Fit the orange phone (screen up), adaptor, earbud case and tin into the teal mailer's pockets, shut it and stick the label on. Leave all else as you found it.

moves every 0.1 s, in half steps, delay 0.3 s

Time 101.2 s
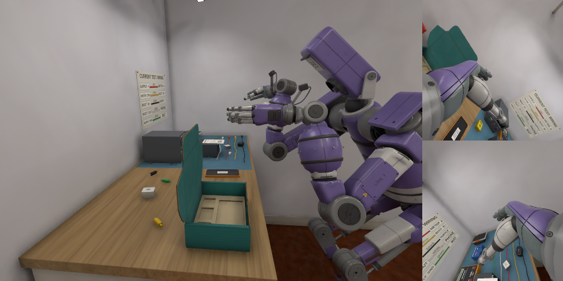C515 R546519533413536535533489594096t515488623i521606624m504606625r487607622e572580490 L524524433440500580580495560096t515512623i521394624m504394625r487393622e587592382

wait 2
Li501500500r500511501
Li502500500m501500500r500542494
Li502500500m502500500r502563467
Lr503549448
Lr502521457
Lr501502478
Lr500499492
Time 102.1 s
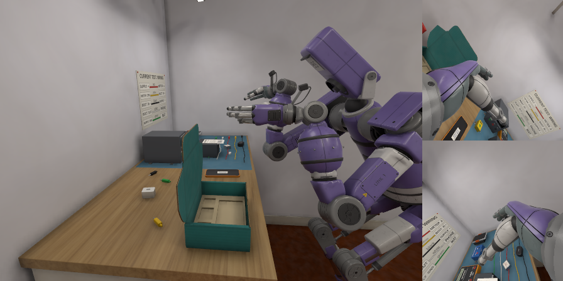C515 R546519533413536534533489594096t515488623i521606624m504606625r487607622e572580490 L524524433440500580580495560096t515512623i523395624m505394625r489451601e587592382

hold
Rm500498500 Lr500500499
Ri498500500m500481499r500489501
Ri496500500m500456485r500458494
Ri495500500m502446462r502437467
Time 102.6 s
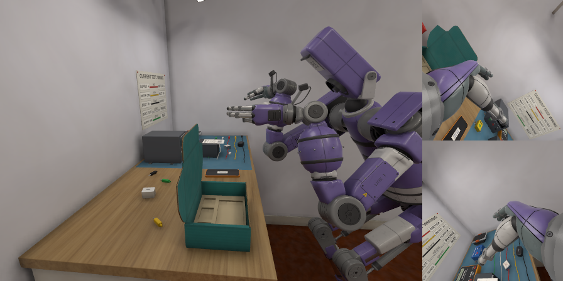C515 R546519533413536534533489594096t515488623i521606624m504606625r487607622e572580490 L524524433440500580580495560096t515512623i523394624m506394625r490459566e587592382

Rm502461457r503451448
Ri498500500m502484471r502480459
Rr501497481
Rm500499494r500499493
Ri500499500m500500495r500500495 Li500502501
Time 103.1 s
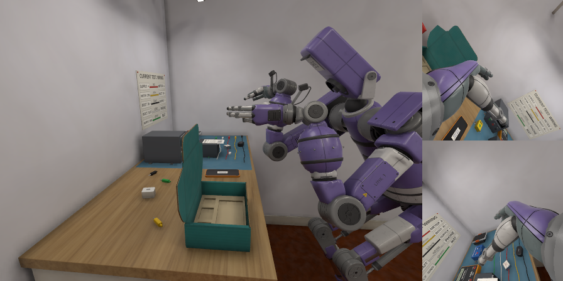C515 R546519533413536535533489594072t515488623i516604624m506545584r490540580e572580490 L524524433440500580580495560096t515512623i523394624m506394625r490460566e587592382

R499504516507502496500t500506501i500494501 L495510505490510506500t500495501i500507501m500505500
R501508542517504490500t500511501i500489501 L488528511475526514500
R504510568530506483500t500512501i500486501 L482540518465536519500t500496501m500505500
R509506584541508479500t500513500i500486500 L484542520465538521500t500494501i500501500m500502500
R515500587547506474500t500512500i500487500e551546614 L484542520463540521500t500485502i500505501m500506500r500500498
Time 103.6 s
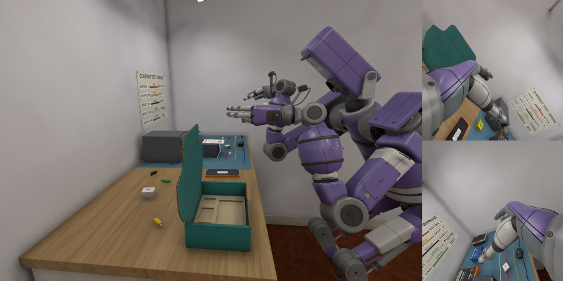C515 R546520536415537537534485593065t515492624i515601625m506544574r490540567e572580491 L524526434445502583583501555096t515509624i523400626m506397625r490460566e588592381

R518492582550504471500t500513500i500494500e558536618 L484542520462540523500t500496501i500502500m500502500r500500499
R521480566550502471500t500506500i500495500e558524604 L484540518462540523500t500504499i501498500r500500501
R519472551551500469500t500504500 L482540520463540521500r500500501
R515468533549498468500t500499500i500498500e560500596 L482538520465540521500
R510466522549496466500t501512499i501487499m500500498r500501498e560490596 L481540522463540521500
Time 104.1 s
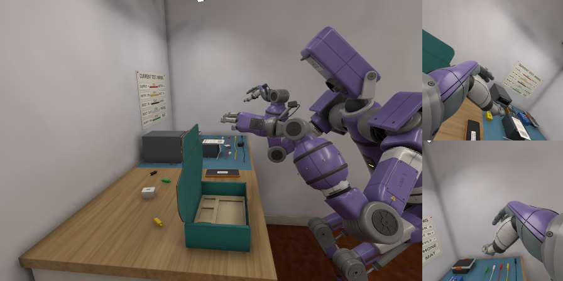C515 R550520558426537556529443577036t515512624i515582625m506544574r490540566e582591515 L520538440474525593593531518081t515499626i523404626m506403625r490460565e593588362

R505464505547492466500t500501500i500499500m501500500r500500499e550482581 L483540522462540523500
R498462491546492463500t500509499i500492499m500500499r500500499e539474569 L485540523462540523500
R496452486543492481500t499496500i499506500m500500501r500500501e531476551 L485538525463538521500
R496436486539490509500e523490527 L485538525463538521500
R498422485537486529500e517500513 L484542527462540523500
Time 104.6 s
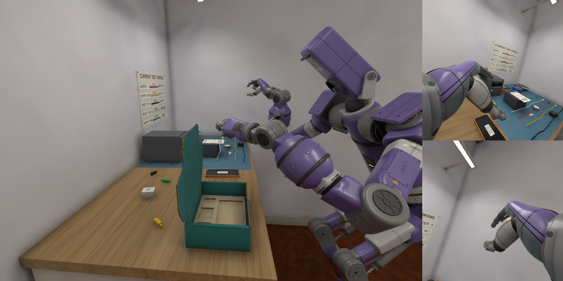C515 R553510564434530568503410543026t516518624i516574625m507544574r490540565e597590540 L517549446499554584583547471089t515505624i524401626m506402625r490460566e588574355

R502416480537484540500e518502511 L486542527462540523500
R504420472540480541500e533496524 L486540527462538523500
R505428462544480535500e533498524 L487538525462538523500
R503442453548478528500e529500516 L488540528462538523500
R499454446552478523500e533496522 L488542528462538523500
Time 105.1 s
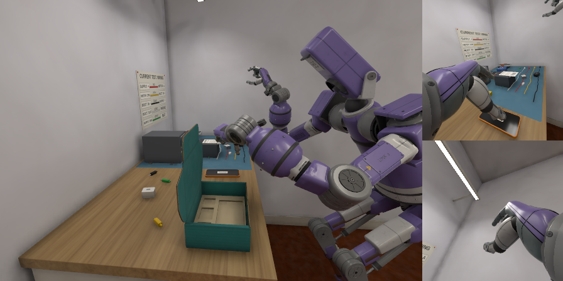C515 R552490559426494567515402509031t515515624i515579625m506544574r490540566e603586548 L513561452513580559556543429089t515505624i524401626m506402625r490460566e576567368

R492472441554478513500e545488532 L488542528462538523500
R482492439555478503500e544486529 L490540528463538521500
R471514440557480491500e546484530 L490542528463538521500
R461536445554482480500e548478530 L490542526463536521500
R456554456549486472500e553470534 L493530519472526517500
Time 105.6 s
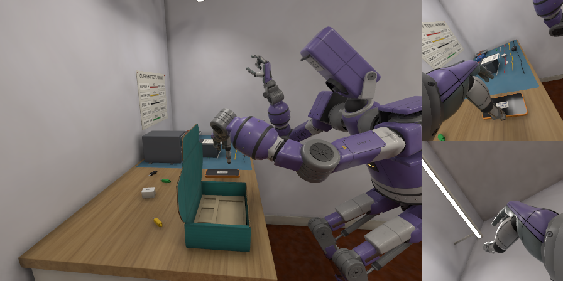C515 R551476544420455539536411470031t515515624i515579625m506544574r490540566e612584555 L510573457510597524518522404089t515505624i524401626m506402625r490460566e567555385

R451570469545490465500 L497512510487512509500
R447586483541494458500
R449594498536498454500
R453600512531502449500
R458602523523504448500e560418530
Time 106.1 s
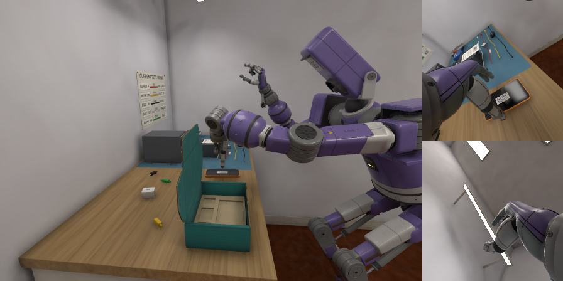C515 R539490531407465508523426436031t515515624i515579625m506544574r490540566e626577564 L508581461500600500494500400089t515505624i524401626m506402625r490460566e564547401

R464604531519508447500e546430519
R471604544517512449500e532444511
R481606553513516446500e531458507
R491604560509518446500e524472503
R500600565507520448500e520482502
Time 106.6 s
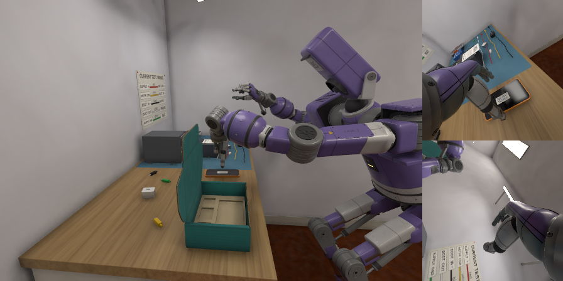C515 R528519536401508507489441420031t515515624i515579625m506544574r490540566e642559572 L508581461500600500494500400089t515505624i524401626m506402625r490460566e564547401

R508602569505524447500e512488501
R517596571502526449500e515496500
R527590572500528450500e513496499
R538584571499530452500
R546584573499534452500
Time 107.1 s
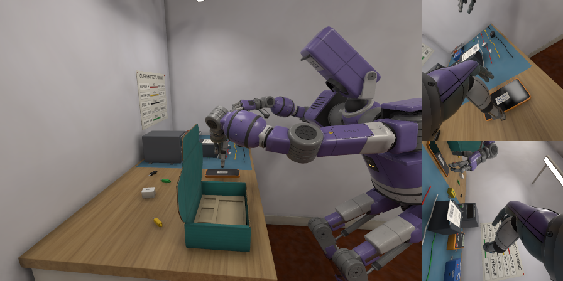C515 R528548554418551526451462422031t515515624i515579625m506544574r490540566e647552573 L508581461500600500494500400089t515505624i524401626m506402625r490460566e564547401

R553576571497536453500
R558570566497536453500
R555558555497532460500
R546542542498526470500
R532526528499516481500
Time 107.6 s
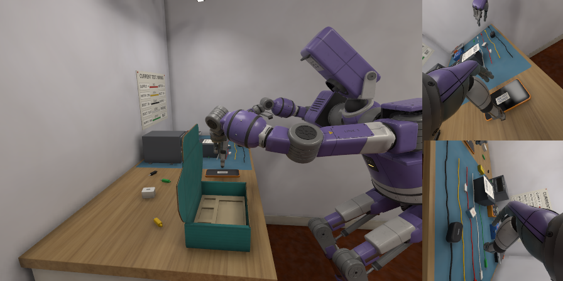C515 R541571574458580543419489442031t515515624i515579625m506544574r490540566e651551573 L508581461500600500494500400089t515505624i524401626m506402625r490460566e564547401

R514512510498506491500
hold
hold
hold
L499522498500502500500
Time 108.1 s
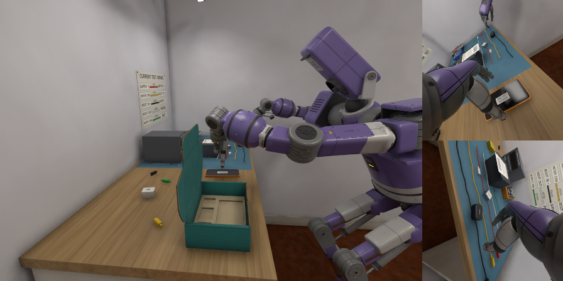C515 R551579582481587547411505455031t515515624i515579625m506544574r490540566e652551573 L508581461500600500494500400089t515505624i524401626m506402625r490460566e564547401

L499544498
L499550498500502500500
L499542498t500497500i500502500m500503500
L500534500t500491500i500507500m500508500
L500528500t500487500i500511500m500512500
L500514500t500489500i500510500m500511500
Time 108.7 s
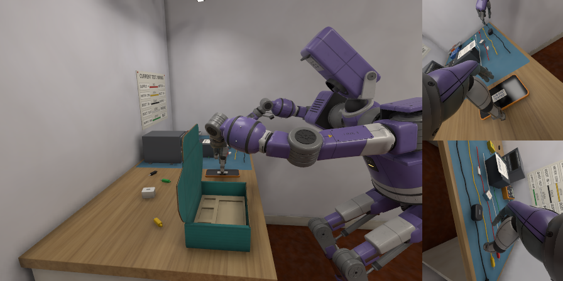C515 R550579582482587546411505455031t515515624i515579625m506544574r490540566e652551573 L508588461500600500493500400089t515505624i524401626m506402625r490460566e565551401

Lt500495500i500503500m501500500
L500502500t500495500m500502500
Lt501484499i499505500m500508499r500500498
Lt501473497i499512500m500514498r500500497
Lt502470496i499514499m500515497r500500497
Lt502470495i499516499m500517497r500500497
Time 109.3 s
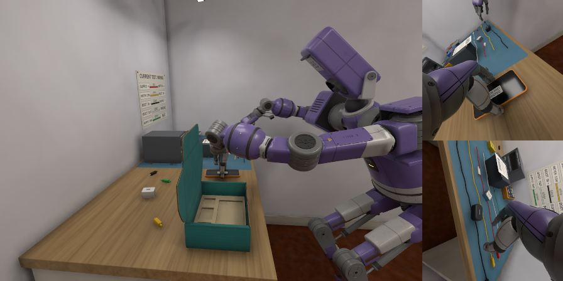C515 R550579582481587546411505455031t515515624i515579625m506544574r490540566e652551573 L508593461500600500493500400068t515494624i524411626m506411625r490460566e565554401

Lr500500497
L500496500t501469496r500500497
L500480500r500500497
L500456500t501471496i499514500m499515498r500499497
L503434497t502474495i499514499m500515498
L505422491500496500500t499514502i501498500m500497502r500501508
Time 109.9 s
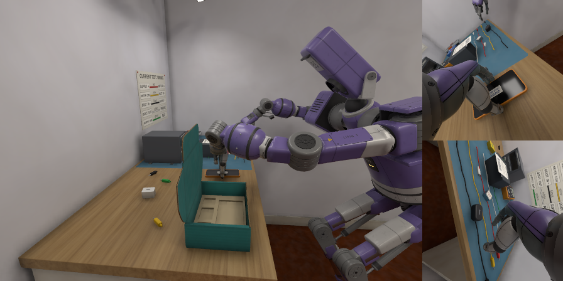C515 R550579582481587546411505455031t515515624i515579625m506544574r490540566e652551573 L508593461500600500493500400065t515492624i524412625m506412625r490460560e565554401

L513424468500482500500t499525503i501490500m500489502r500500507
L516444459500478500500t499522503r500501506
L510476472500486500500r500500502
hold
hold
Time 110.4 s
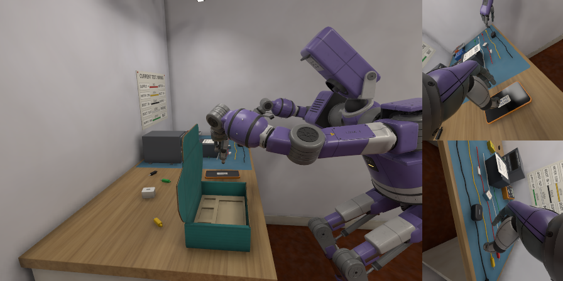C515 R550579582481587546411505455031t515515624i515579625m506544574r490540566e652551573 L509577458500600500498500400044t515480624i524421625m506422625r490460564e565548396

hold
hold
L497506503500502500500t500503500i500497500m500497500
L496512507500504500500t500508500i500492500m500491500
L494516507500506500500t500513500i500487500m500486500
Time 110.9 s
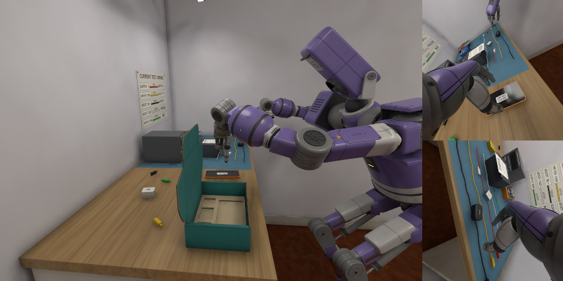C515 R550579582481587546411505455031t515515624i515579625m506544574r490540566e652551573 L510574455500600500504500400059t515490624i524416625m506416625r490460566e565548391

L494516507500506500500t500511500i500489500
L494516507500506500500t500507500
L494516507500504500500
L494516507500504500500
L496516507500506500500
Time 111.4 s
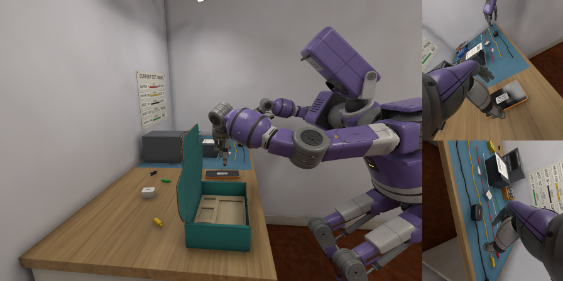C515 R550579582481587546411505455031t515515624i515579625m506544574r490540566e652551573 L509577456500600500500500400086t515504625i524402625m506403625r490460566e565549394

L496524507
L496534505500502500500
L498542501
L500548500t500498499i500504500m500504500
L500544500t500493499i500509500m500509500
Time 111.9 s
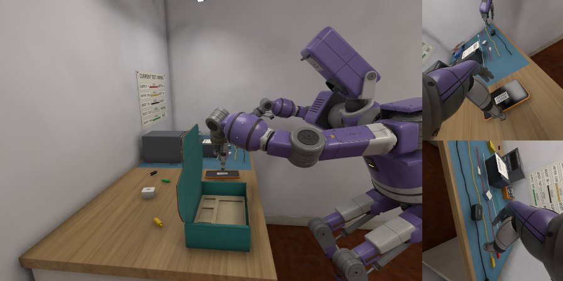C515 R550579582481587546411505455031t515515624i515579625m506544574r490540566e652551573 L508582458500600500496500400089t515505625i524402625m506402625r490460566e565549398

L500534500t500489500i500513500m500513500
L500518500i500501500m500502500
Lt500491500i500504500m500504500r500500499
Lt501482499i499508500m500508499r500500497
Lt501472498i499515500m500514499
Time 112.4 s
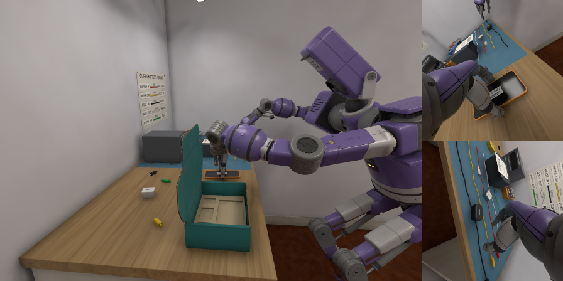C515 R550579582481587546411505455031t515515624i515579625m506544574r490540566e652551573 L508593458500600500496500400070t515497624i524412625m506412625r490460566e566555399

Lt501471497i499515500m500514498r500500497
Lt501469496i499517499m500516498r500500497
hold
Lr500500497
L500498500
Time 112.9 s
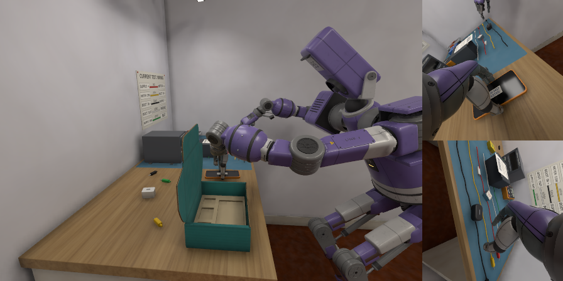C515 R550579582481587546411505455031t515515624i515579625m506544574r490540566e652551573 L508594458500600500496500400066t515493625i524413626m506413625r490460562e566556398

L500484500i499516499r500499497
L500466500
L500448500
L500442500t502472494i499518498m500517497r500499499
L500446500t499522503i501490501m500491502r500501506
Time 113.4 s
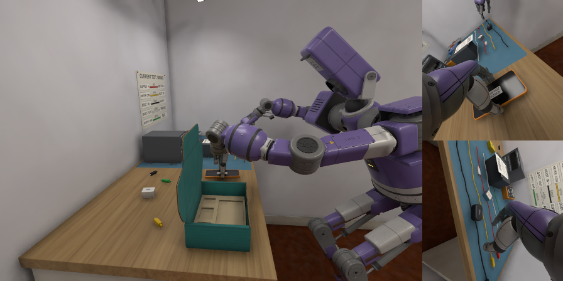C515 R550579582481587546411505455031t515515624i515579625m506544574r490540566e652551573 L508592458500600500496500400065t515493625i524413625m506413625r490459558e566555398

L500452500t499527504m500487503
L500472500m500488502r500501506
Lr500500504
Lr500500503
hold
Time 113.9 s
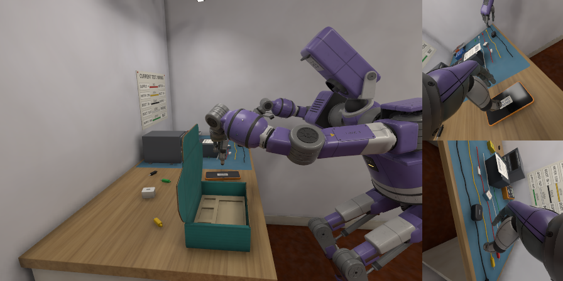C515 R550579582481587546411505455031t515515624i515579625m506544574r490540566e652551573 L508578458500600500496500400052t515485625i524419626m506418625r490460563e564548399

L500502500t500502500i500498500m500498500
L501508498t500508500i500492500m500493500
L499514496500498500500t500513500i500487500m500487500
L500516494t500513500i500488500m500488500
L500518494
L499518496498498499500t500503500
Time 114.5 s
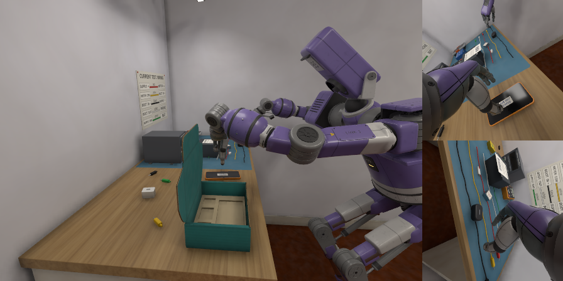C515 R550579582481587546411505455031t515515624i515579625m506544574r490540566e652551573 L508578458500600500496500400064t515492624i524414626m506414625r490460566e564548399

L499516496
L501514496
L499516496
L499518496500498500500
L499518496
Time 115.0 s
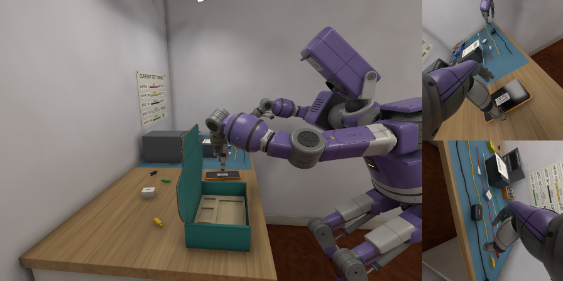C515 R550579582481587546411505455031t515515624i515579625m506544574r490540566e652551573 L507583457500600499497499400089t515505625i524402626m506402625r490460566e565550398

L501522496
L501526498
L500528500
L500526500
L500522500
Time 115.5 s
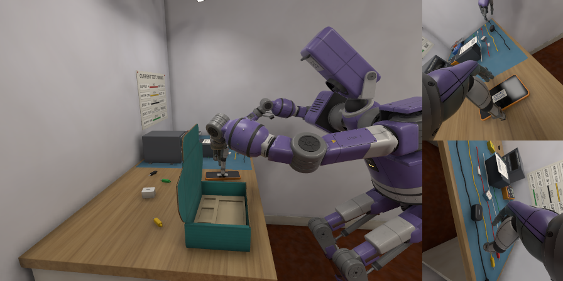C515 R550579582481587546411505455031t515515624i515579625m506544574r490540566e652551573 L507587456500600499498499400089t515505625i524402626m506402625r490460566e565554396

L500516500
L500508500
hold
Lm500499500
hold
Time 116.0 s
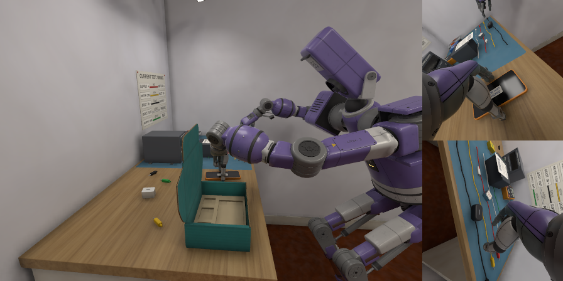C515 R550579582481587546411505455031t515515624i515579625m506544574r490540566e652551573 L507593456500600499498499400088t515505625i524402626m506402625r490460566e566557396

hold
L500504500496500501500t500497500i500502500m500504501
L499502502494500500500t500496500i500503500m500505501
Lt500496500i500503500
Li500503499m500504500
Lt500494501i499502500m500504500r500500499
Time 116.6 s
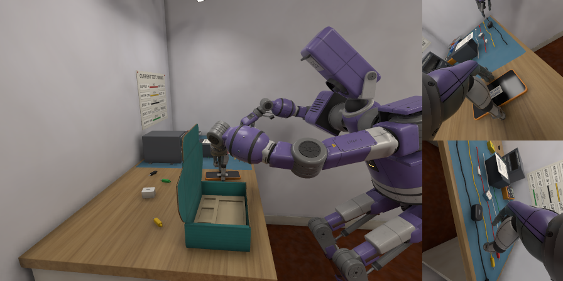C515 R551579582481587546411505455031t515515624i515579625m506544574r490540566e652551573 L507593456499600499498499400086t515503625i524403626m506402625r490460566e566557396

Lt500483501i499507501m500510500r500500497
Lt501473499i499512501m500515499
Lt501478498i500510500m500513499r500500497
Lt500511498i500498499m500497500r500500503
Lt499513498r500500503
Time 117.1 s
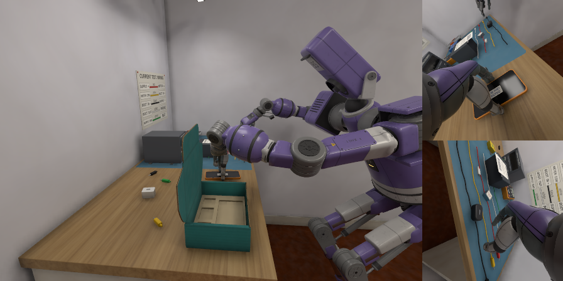C515 R551579582481587546411505455031t515515624i515579625m506544574r490540566e652551573 L507593456500600498498498400068t515491626i523408626m506409625r490460564e566556397

Lt499513498i500497499
Lt500505500i500498500m500496501
L501504498501500498500i500498500m500494501
L501502498504500499500t500498501
L501502498506500500500m500494500
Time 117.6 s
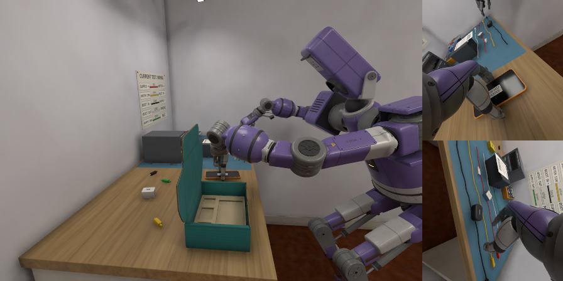C515 R550579582481587546411505455031t515515624i515579625m506544574r490540566e652551573 L507593456500600498498498400081t515503624i523406625m506408625r490460566e566556397

L500502500506500500500m500496500
L500502500m500499500
Lm500502500
Lm500503500
hold
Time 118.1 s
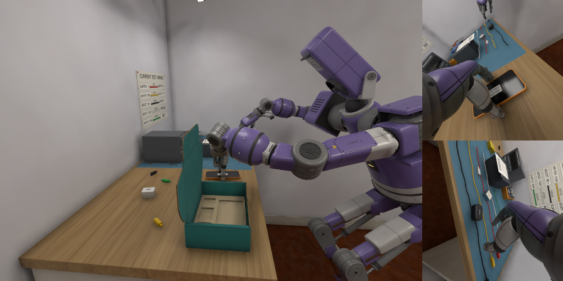C515 R550579582481587546411505455031t515515624i515579625m506544574r490540566e652551573 L507594456500600502498502400084t515502624i523405625m506401625r490460566e566558395

hold
Lm500501500
Lt501499500
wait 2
L500502500t500495500i500507500m500506500
Lt500489500i500511500m500511500
Lt500496501i500502501m500501500
Lt501490501i500502501m500501500r500500498
Lt501483500i500505500m500504499r500500497
Lt501477499i499509500m500508499r500500497
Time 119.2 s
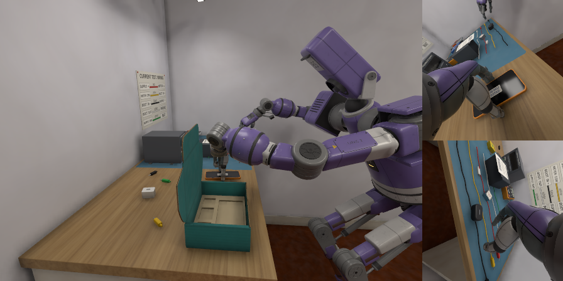C515 R550579582481587546411505455031t515515624i515579625m506544574r490540566e652551573 L507594455500600502498502400074t515499624i523411625m506411625r490460566e566558395

L499504502r500500497
Lt501476498i499512499m500510499r500500497
Lr500500497
Lm500510499r500499497
Lr500499497
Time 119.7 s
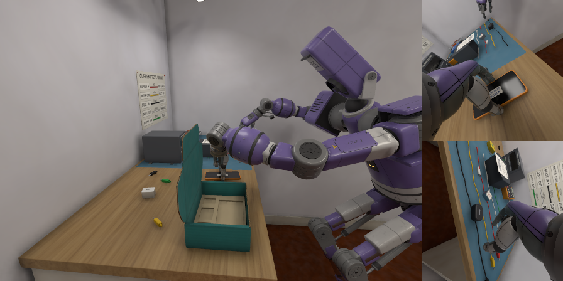C515 R551579582481587546411505455031t515515624i515579625m506544574r490540566e652551573 L507593455500600501498501400067t515494625i523413626m506412625r490460562e566558395

hold
hold
Lr500499499
hold
hold
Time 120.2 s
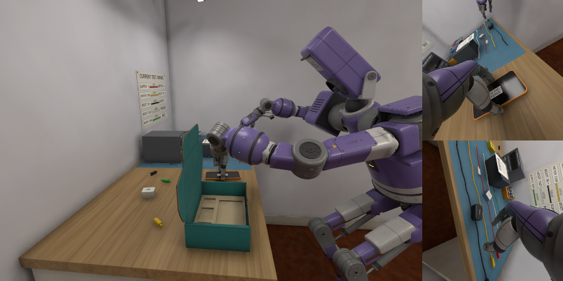C515 R551579582481587546411505455031t515515624i515579625m506544574r490540566e652551573 L507593455500600501498501400066t515494625i523414625m506413625r490458557e566558396

L499500502r500499499
L499496502
L499492502
L500486500
L500482500502500501500
L500482500
L500486500
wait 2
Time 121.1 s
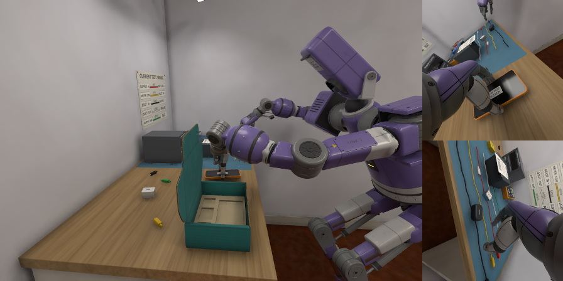C515 R550579582481587546411505455031t515515624i515579625m506544574r490540566e652551573 L507591456500600502498502400066t515494625i523413625m506413625r490457556e566557395

hold
L501470498500498500500
L505442491500494500500
L511428474500484500500e500478454
L519434455500474500500
